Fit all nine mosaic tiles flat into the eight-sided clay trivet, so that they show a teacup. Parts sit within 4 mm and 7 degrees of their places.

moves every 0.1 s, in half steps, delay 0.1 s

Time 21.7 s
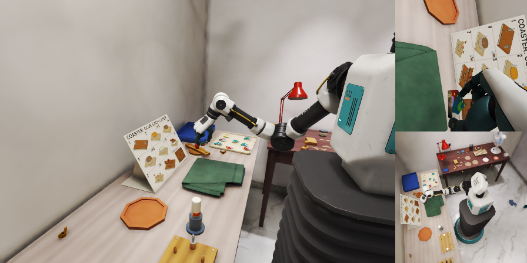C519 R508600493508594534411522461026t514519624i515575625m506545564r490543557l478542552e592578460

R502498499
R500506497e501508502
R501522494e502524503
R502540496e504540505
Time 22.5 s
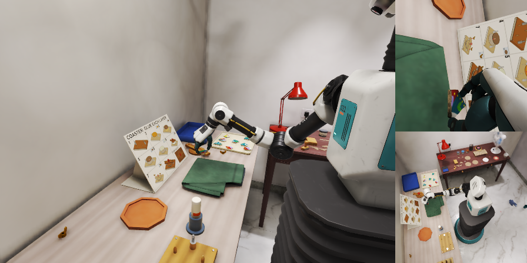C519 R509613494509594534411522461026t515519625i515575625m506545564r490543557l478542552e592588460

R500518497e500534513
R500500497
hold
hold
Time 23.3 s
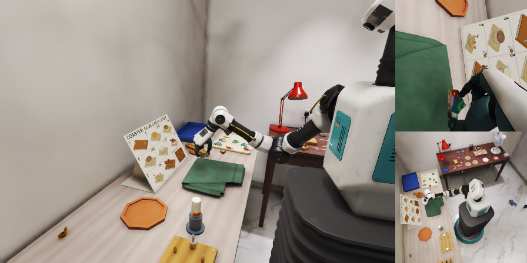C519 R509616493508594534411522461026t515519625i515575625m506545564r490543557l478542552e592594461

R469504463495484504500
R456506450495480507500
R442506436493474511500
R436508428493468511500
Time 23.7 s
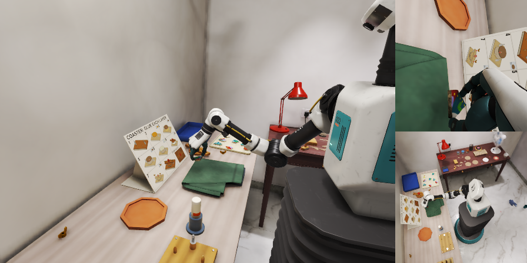C519 R501618485501595531415517450026t514519624i515575625m506545564r490543557l478542552e587596456

R431506425494464512500
R431506425496464511500t501508499
R433506421496466511500
R437506420497466512500
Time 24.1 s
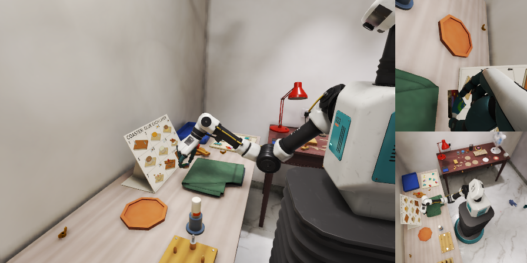C519 R485620470487596525430509430026t514519624i515575625m506545564r490543557l478542552e575597446

R441508414497464512500
R445508413497464510500
R451510409499464508500
R454510406499464508500
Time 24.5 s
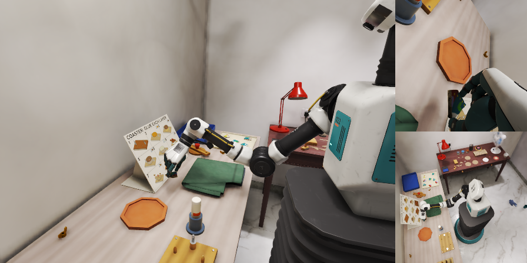C519 R473622453474595519449503414026t514519624i515575625m506545564r490543557l478542552e564595435

R457510406497466510500
R460512407499466511500
R463512410500466513500
R464512409500466513500
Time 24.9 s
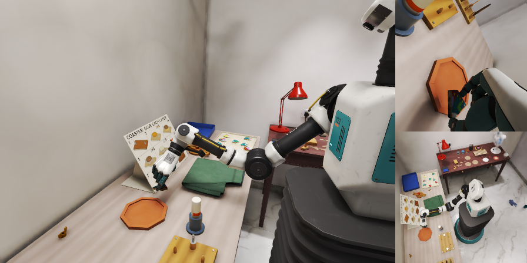C519 R463625434464593510472499404026t514519624i515575625m506545564r490543557l478542552e557592425

R465514410503466513500
R467520412503468513500
R474528421503470513500t502508499
R480530439501478512500
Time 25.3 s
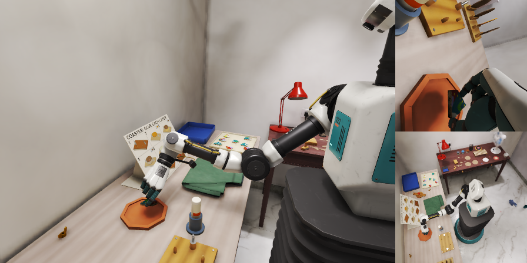C519 R455629415454589501496499400026t514519624i515575625m506545564r490543557l478542552e550588416

R489530460501486507500
R495524481
R501514492501498502500
R500504497
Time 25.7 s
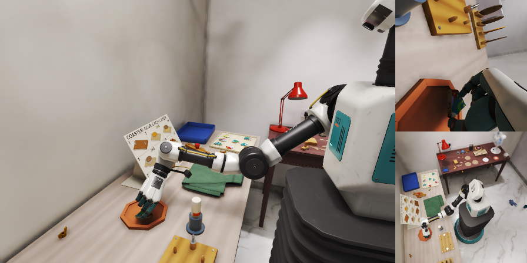C519 R452636408450587498505500400026t515519625i515575625m506545564r490543557l478542552e547585413

hold
R502498499
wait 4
R504498499
hold
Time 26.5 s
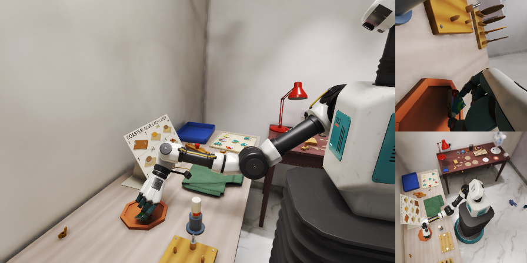C519 R452636408450587498505500400026t515519625i515575625m506545564r490543557l478542552e547585412

hold
hold
R501498494500498500500
R500498490
R500500487
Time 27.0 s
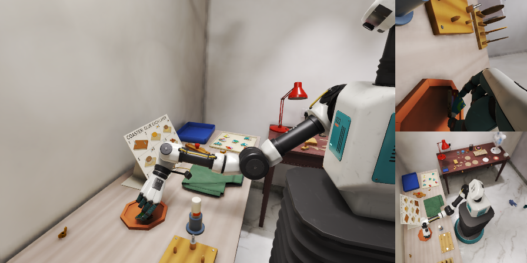C519 R452636408450587498505500400026t515519625i515575625m506545564r490543557l478542552e547585413

R500504487t499508498
R501508492
R501510494
R502506496
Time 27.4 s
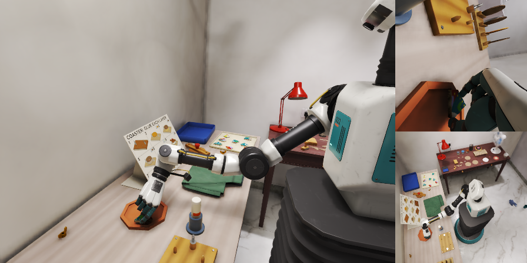C519 R452638406450587497506500400026t514519624i515575625m506545564r490543557l478542552e547584412

R502502499
R502500499
hold
Rt501507499
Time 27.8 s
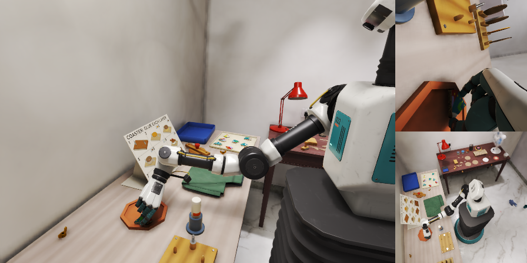C519 R452639406450587497506500400026t514519624i515575625m506545564r490543557l478542552e547584412

hold
hold
Rt501504500i501497500
Rt499500500i500500501
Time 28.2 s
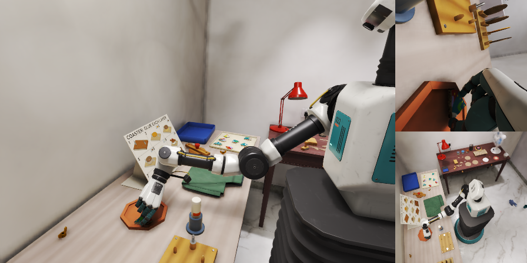C519 R452639406450587497506500400026t514519624i515575625m506545564r490543557l478542552e547584412

Rt500498500i500502500
Rt500497500i500503500
Ri500502499
Rm500500502r500499501l500499501
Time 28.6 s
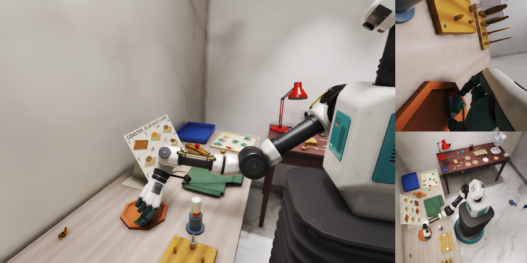C519 R452639406450587497506500400030t514516624i515578626m506545564r490543557l478542552e547584412

Ri500501500m500499505r500498503l500498504
Rt501499500m500500506r500497504l500500503
Rm500500506r500499506l500500503
R502496496m500499505l500500503
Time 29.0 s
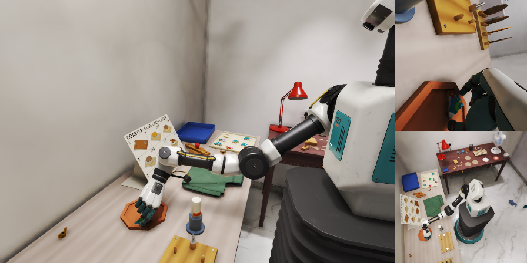C519 R452639406450587497506500400031t515515624i515579625m506544570r490540561l478541555e547584412

R502496493r500501503l501500502
R504496492r500500502
R504498489m500500501l501500501
R506498488r500500501
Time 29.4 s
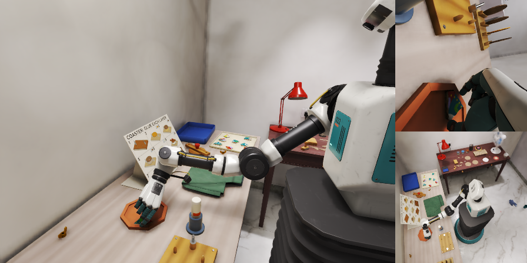C519 R452639405450587497506500400031t515515624i515579625m506543574r490540565l478541558e547585411

R505496491l500499501
hold
R502492499l500499501
R500486503
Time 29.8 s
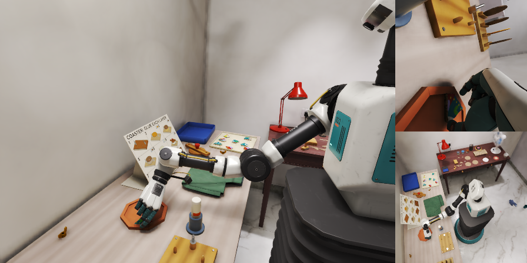C519 R453639404450587497506500400031t515515624i515579625m506543574r490540566l478540559e548585410

R501484504
hold
hold
hold
R501484502499502498500t500499500
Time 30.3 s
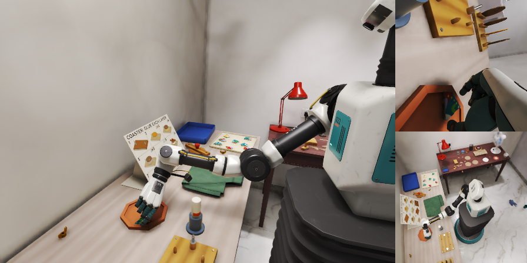C519 R453638405450587497506500400031t515515624i515579625m506543574r490540566l478539559e548585410

R501470512499504498500
R505458532499512496500
R509456551497522492500
R515454572496530488500
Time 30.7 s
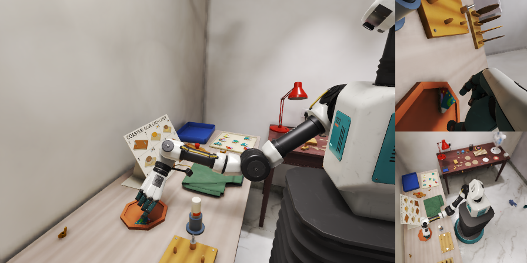C519 R453632409452588499500499400032t515514624i515579625m506543574r490540566l478539559e549586412

R521458582495536487500
R525462587493538485500
R527466583493538488500
R528470582493538488500
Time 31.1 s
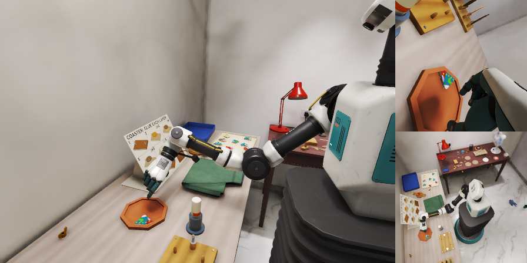C519 R458624427461592506474496403032t515514624i515579625m506543574r490540566l478539559e552589419

R532474579493538488500
R536472581493538491500
R539476579493538491500
R540476578493538491500
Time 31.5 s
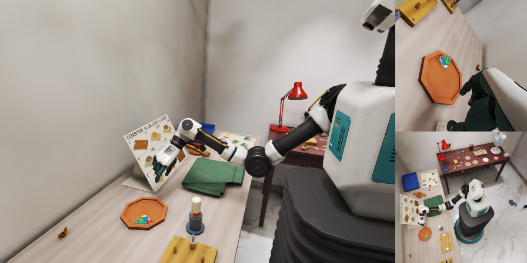C519 R465619444471595510449493414032t515514624i515579625m506543574r490540566l478539559e558592429

R544478575493538491500
R546478575494538492500
R549480576492540493500
R549482573492540493500
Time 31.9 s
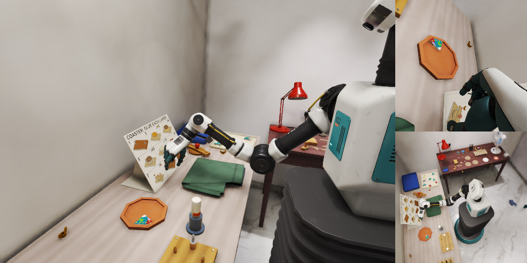C519 R475615461480597512427493432032t515514624i515579625m506543574r490540566l478539559e566595440

R554486572492540493500
R558488574493538495500
R561488574493538495500
R564490575495540497500
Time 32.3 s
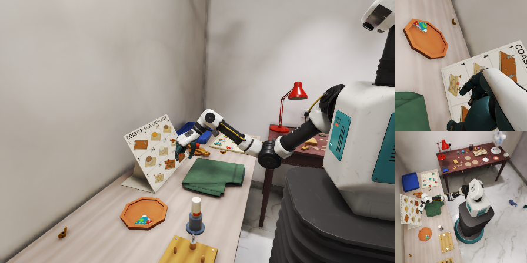C519 R486613476487599511410493456032t515514624i515579625m506543574r490540566l478539559e578596452

R566490575495540497500
R572492576495540497500
R575492576496540498500
R576494578496540498500
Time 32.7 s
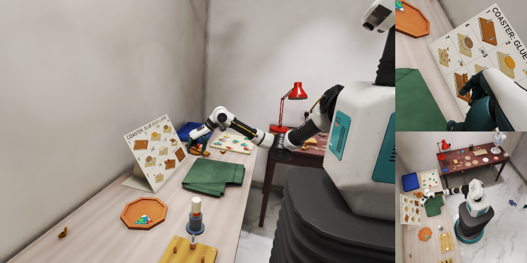C519 R501612492493599510402494484032t515514624i515579625m506543574r490540566l478539559e595592465

R576494580496540495500
R572494586498540494500
R567492589501540494500
R561494592502540493500
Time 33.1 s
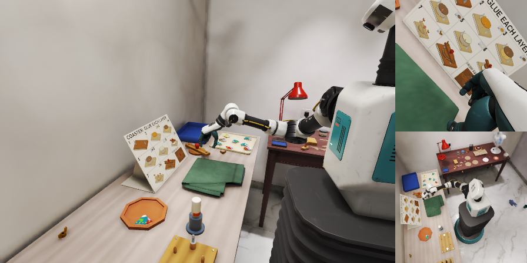C519 R517611510498600509401497512032t515514624i515579625m506543574r490540566l478539559e615579479

R557496595501540492500
R556500594501540492500
R553502588502540493500
R556508581501540494500
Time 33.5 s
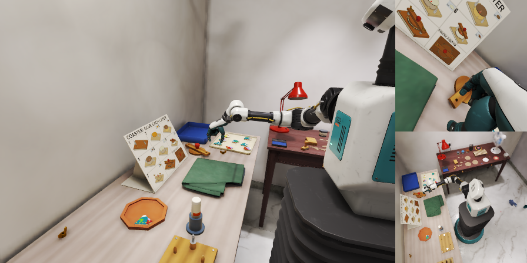C519 R529611530506599509408502540032t515514624i515579625m506543574r490540566l478539559e623565486

R558514574499540496500
R560518570499540496500
R562520563499540496500
R564522556498540497500
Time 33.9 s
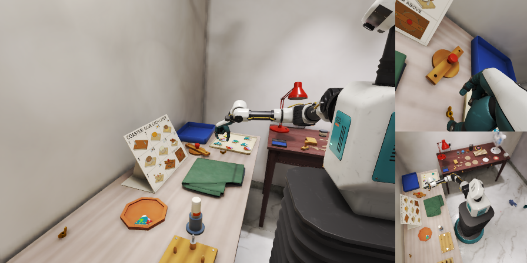C519 R541615545511599505424506564032t515514624i515579625m506543574r490540566l478539559e625561487

R566526552497540500500
R568528548497540500500
R569528545498540501500
R570526541500540503500
